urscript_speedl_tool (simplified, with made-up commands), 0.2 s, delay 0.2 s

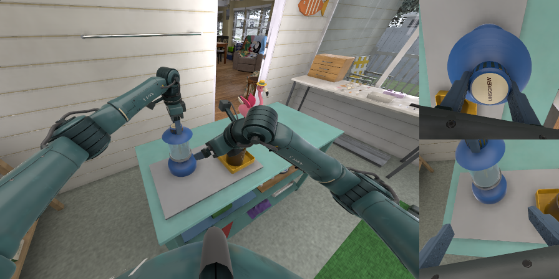R 6 311 340, -46 74 49, 72 -1 69, 110. L -141 346 501, 0 100 0, -40 0 92, 52. Base. Camera 604, 0 63 77, 100 0 0

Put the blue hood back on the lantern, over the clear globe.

right: speedl(in_tool([0.000, 0.000, 0.000, 0.00, 0.00, 0.00]), a=5)
right: rq_move(0)
left: speedl(in_tool([-0.002, 0.000, 0.018, 0.00, 0.00, 0.00]), a=5)
left: rq_move(157)
set_base([0.000, 0.000, 0.00])
